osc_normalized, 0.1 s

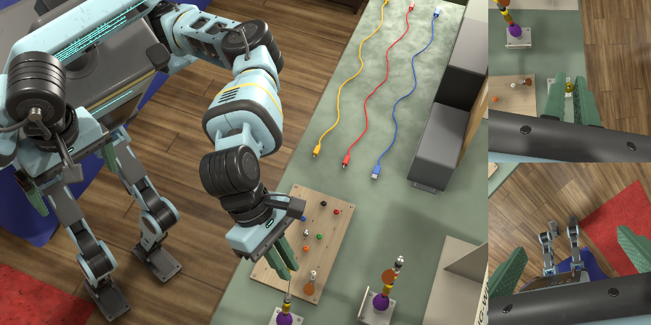R 438 -164 408, 0 0 -100, 0 -100 0, 110. L 699 38 254, 57 9 -82, 17 -98 1, 11. Base. Camera 982 -297 1142, -45 38 -81, 66 75 -1

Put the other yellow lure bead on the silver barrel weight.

[0.000, 0.000, 0.000, 0.000, 0.000, 0.000, -1.00, 0.012, -0.004, -0.018, 0.000, 0.000, 0.000, 0.86, 0.000, 0.000, 0.000]
